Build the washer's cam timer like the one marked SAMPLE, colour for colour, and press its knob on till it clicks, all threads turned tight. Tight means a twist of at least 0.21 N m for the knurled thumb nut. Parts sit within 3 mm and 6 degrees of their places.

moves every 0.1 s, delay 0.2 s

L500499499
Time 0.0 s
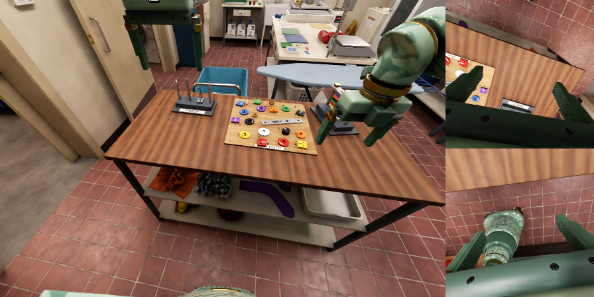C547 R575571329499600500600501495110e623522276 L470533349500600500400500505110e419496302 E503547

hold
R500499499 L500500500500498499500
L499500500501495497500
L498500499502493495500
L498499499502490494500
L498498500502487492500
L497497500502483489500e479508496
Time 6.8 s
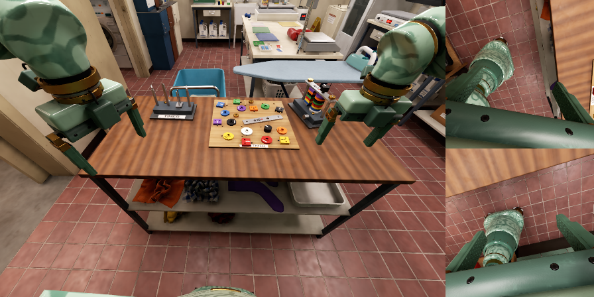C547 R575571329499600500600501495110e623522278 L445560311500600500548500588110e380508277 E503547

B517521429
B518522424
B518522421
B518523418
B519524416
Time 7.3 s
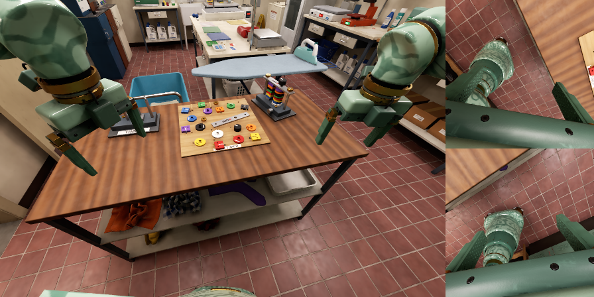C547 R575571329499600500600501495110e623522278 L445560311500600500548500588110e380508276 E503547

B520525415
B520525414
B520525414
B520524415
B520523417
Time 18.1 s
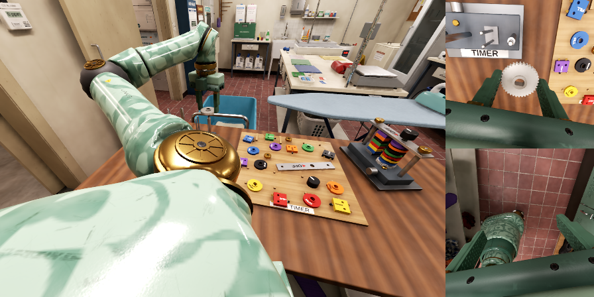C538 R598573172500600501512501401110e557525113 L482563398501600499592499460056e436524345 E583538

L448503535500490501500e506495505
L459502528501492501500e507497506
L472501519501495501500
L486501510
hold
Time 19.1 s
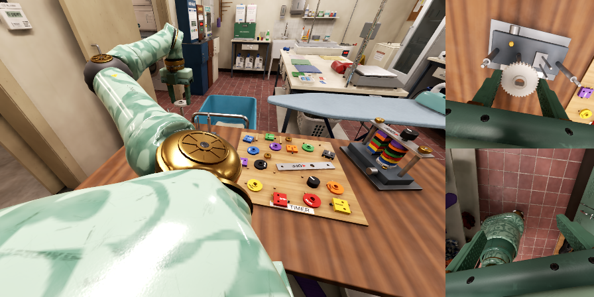C538 R598573172500600501512501401110e557525113 L455565416500600500597500476056e438522347 E583538

L499499500e508471496
Le510471497
L499500500e513471497
L499500499e516472498
Le520473499
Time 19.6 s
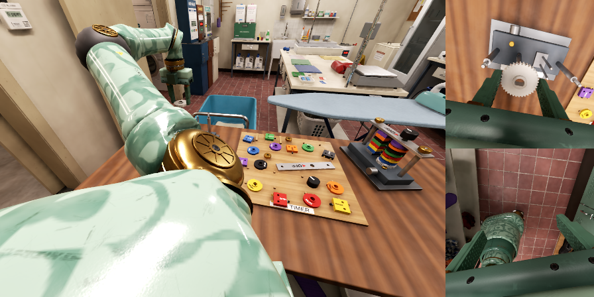C538 R598573172500600501512501401110e557525113 L455565416500600500597500476056e441510345 E583538

Le522475501
Le524477502
Le527479503
Le529482504
L500500500e530485505
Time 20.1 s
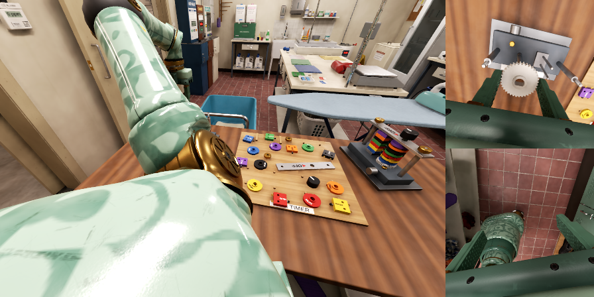C538 R598573172500600501512501401110e557525113 L455565416500600500597500476056e452496345 E583538

Le531488506
L499499500500499500500e533491507
Le533495508
Le533499509
L500500499e533502509
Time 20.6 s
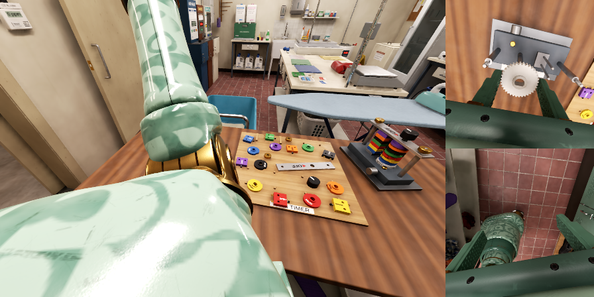C538 R598573172500600500512501401110e558525113 L455565416500600500597500477056e468489348 E583538

Le533505510
Le532509511
L499501500e525510509
L498505500501499500500e513507505
L498509499e504503502
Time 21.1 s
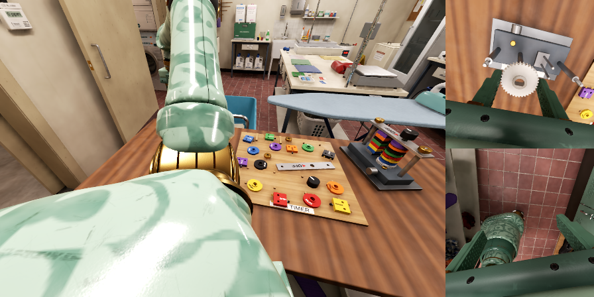C538 R598573172500600501512501401110e557525113 L455565415500600500597500477056e485490353 E583538

L498510499
L499513499502499500500
L500518499505499499500
L500526500510500497500
L500533501517501496500
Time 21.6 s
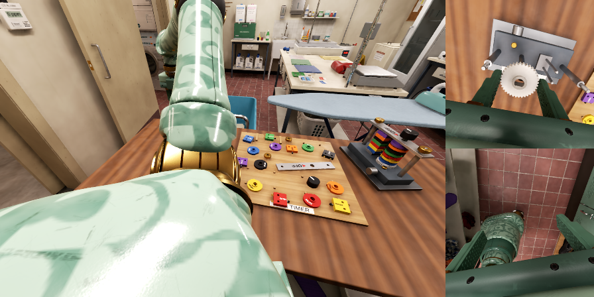C538 R598573172500600501512501401110e557525113 L454569416500600503598501478057e488492355 E583538

L498535502522501495500
L498536501525500494500
L498542500520500495500
L499546500511499497500
L500540500
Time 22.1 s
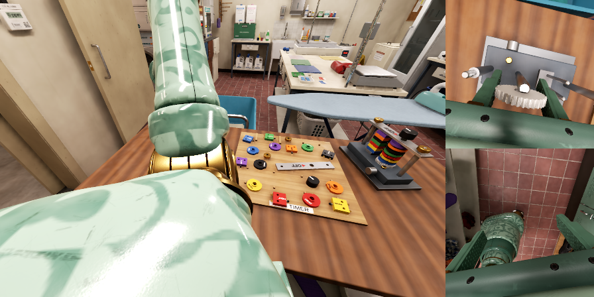C538 R597573172499600501512501401110e557525114 L454584416508593537597501478056e477485349 E583538

L501528500
L501516499
hold
L500501500
hold
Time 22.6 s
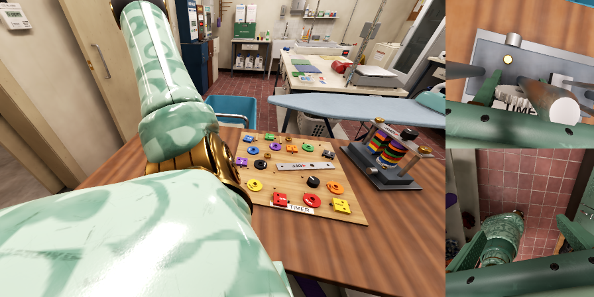C538 R598573172499600501512501401110e557525113 L454600415509590542598501478055e462494350 E583538

hold
L499499500500500500510
hold
hold
L500500500
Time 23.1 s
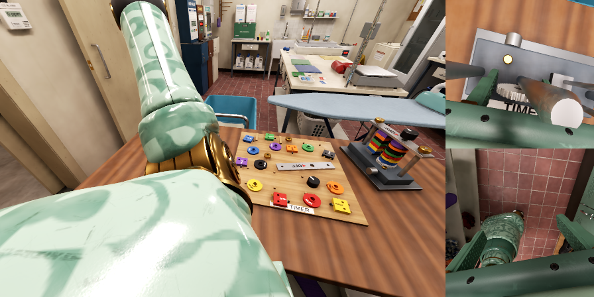C538 R598573172500600501512501401110e557525113 L454600415509590542598501478065e462494350 E583538

L500495500
L500485500
L499468500498500501500
L499452499494501501500
L500443500487501503500
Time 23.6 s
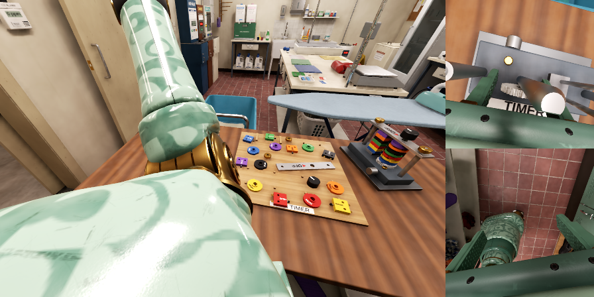C538 R598573172500600500512501401110e557525113 L454596415509590542598501478065e463492349 E583538

L501442500477500505500
L507448497470503507500e540509514
L523459491469510507500e525512512
L539472484471519505500
L553485479472525502500
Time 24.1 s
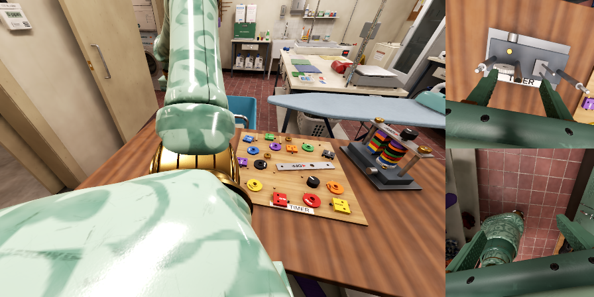C538 R598573172500600500512501401110e557525113 L456568415502600509596500474065e486486350 E583538

L560493477475528498497
L562497478480528494500
L562499480487528491500
L562503481495529490500
L561512483502531489500
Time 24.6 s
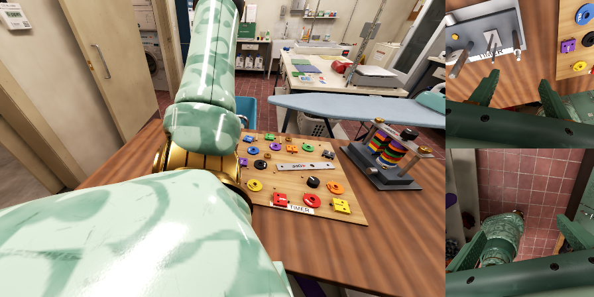C538 R598573172500600500512500401110e557525113 L485562404496595468575482436062e497491354 E583538

L557525486508532488500
L550537490512531489500e509489488
L543546493515530490500e502495495
L539551494516530492500e497502502
L537553494514529493500e502510508
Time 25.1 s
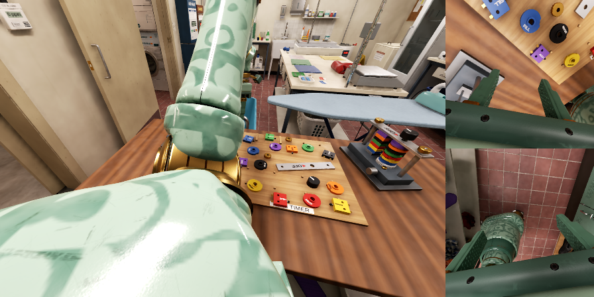C538 R598573172500600500512501401110e558525113 L514575398496598480526482405062e504485348 E583538

L532547495511526495500
L524536495507519497500
L515522496503512498500
L506510498500506499500
L501502500500502499500
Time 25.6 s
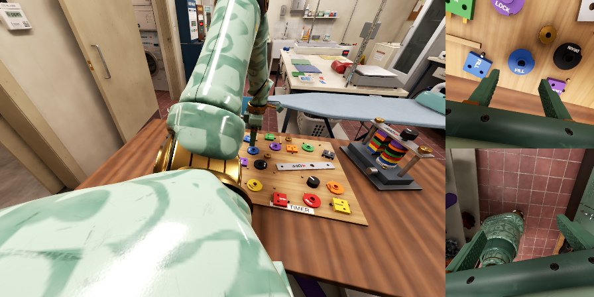C538 R598573172500600500512501401110e557525113 L530598395499600500482500402062e507490351 E583538

hold
hold
L500500500
hold
L501502500500496500500
L501505499500492500500
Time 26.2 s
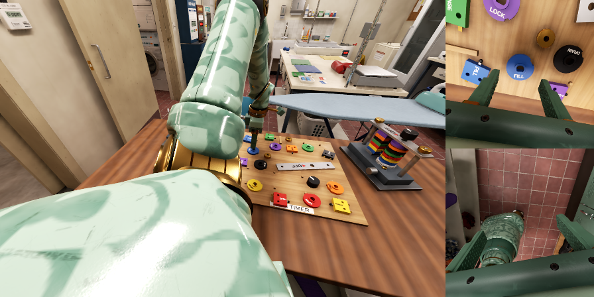C538 R598573172499600501512501401110e557525113 L531599395500600500479500402062e507491352 E583538

L501514499500491500500
L501524500500494500500
L501524500500497500500
L500518500
L500509500
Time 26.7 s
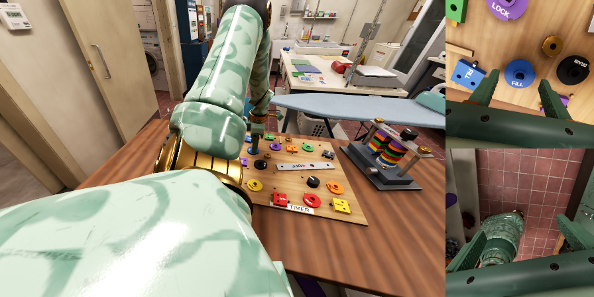C538 R598573172500600501512501401110e557525113 L532607395500600500489500401062e510495354 E583538

L499503500500500500485
hold
hold
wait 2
L500492500
L499481500
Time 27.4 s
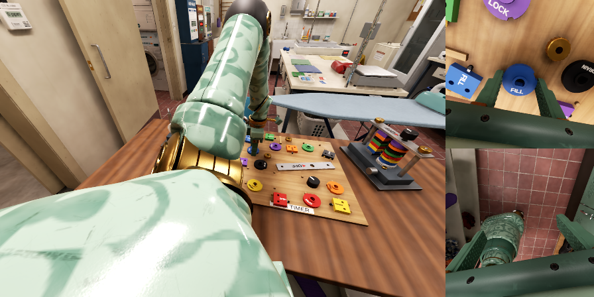C538 R598573172500600501512501401110e557525113 L532610395500600500490500400051e510498356 E583538

L492465502500494500500
L482451504500487500500e489469481
L472445506498480501500
L465446508495475502500
L461449509493472502500
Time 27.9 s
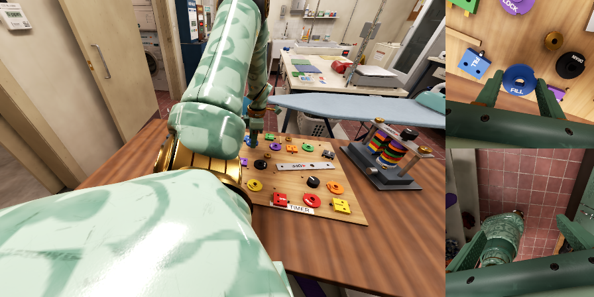C538 R598573172499600501512501401110e557525113 L529597396500600500499500400051e507490351 E583538

L459451510493472503500
L453457511495471504500
L447466513496470504500e492497498
L441479515498470504500
L438492517500471504500
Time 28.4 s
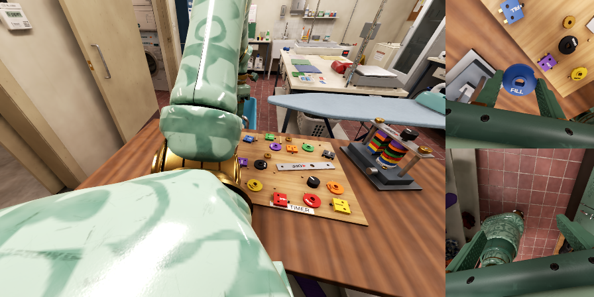C538 R598573172499600501512501401110e557525113 L508571400499600490546492411051e499480344 E583538

L437499518502472504500
L436502518504473503500
L437503518507473502500
L439503519510473502500e480511508
L450502516508478502500e485511508
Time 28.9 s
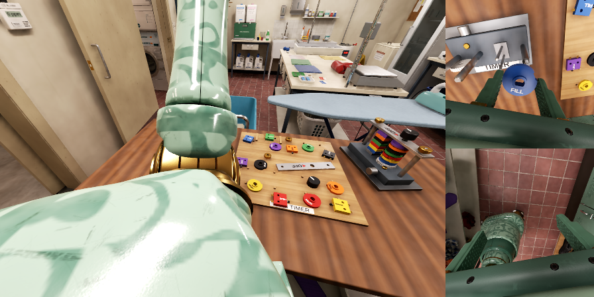C538 R598573172499600501512501401110e557525113 L477566408500600490584495446051e490484348 E583538

L465501511504485501500
L481501505501492501500
hold
hold
hold
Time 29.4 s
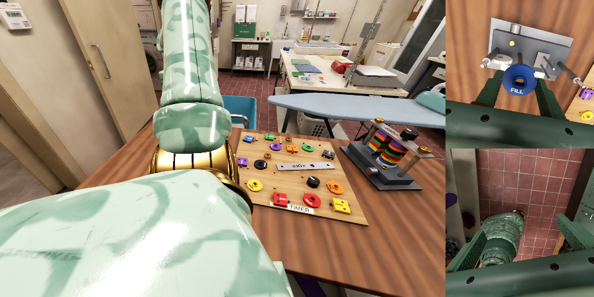C538 R598573172500600501512501401110e558525113 L454567415500600500597500477051e481489352 E583538

L501503501501500499500
L502508501
L502513501501500499500
L501516501504501499500
L500521500511500497500
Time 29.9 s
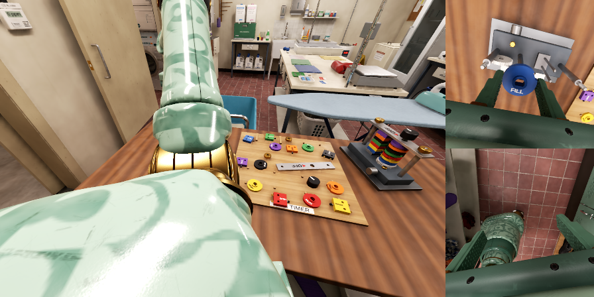C538 R598573172500600501512501401110e557525113 L455568415501600501597500478051e481489352 E583538

L500526500519500495500
L500529501523500494500
L500530501524500495500
L500534501518500496500
L500538500512500498500
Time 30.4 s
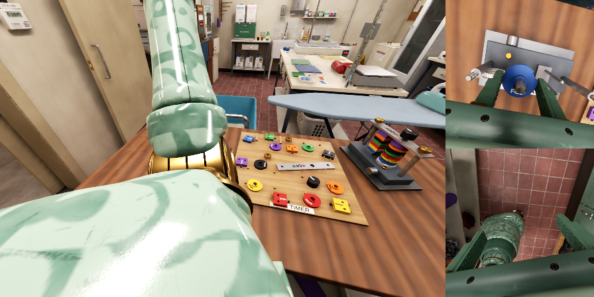C538 R598573172499600501512501401110e557525113 L455580416507597524597499477051e473486348 E583538

L500533500
L500523500502500500500
L501511500
hold
hold
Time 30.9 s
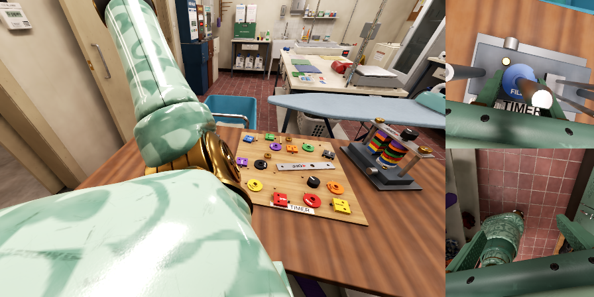C538 R598573172499600501512501401110e558525113 L455597416510590543597500477051e457493346 E583538

hold
hold
hold
hold
hold
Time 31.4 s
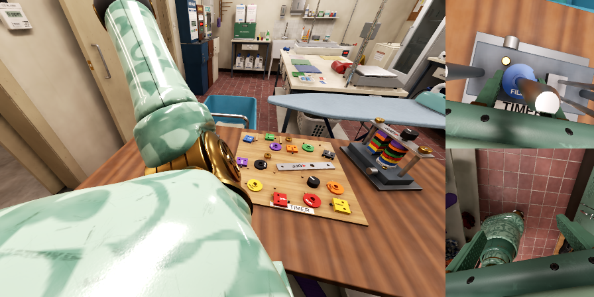C538 R598573172500600501512501401110e558525113 L455598416510590543597500477051e457493346 E583538

hold
L501500500500500500510
L501500500500500500509
hold
hold
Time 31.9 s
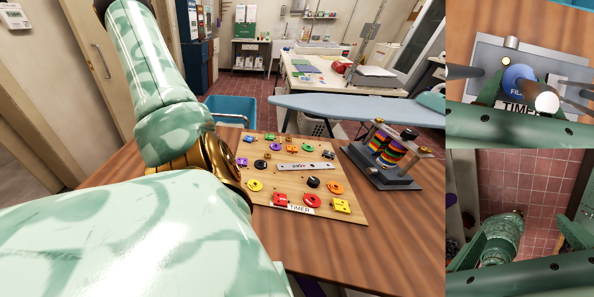C538 R598573172500600501512501401110e558525113 L455598416510590543597500478059e457493346 E583538

L499498500
L499490500
L499478500498500500500
L499461500493500501500
L499448500487501503500
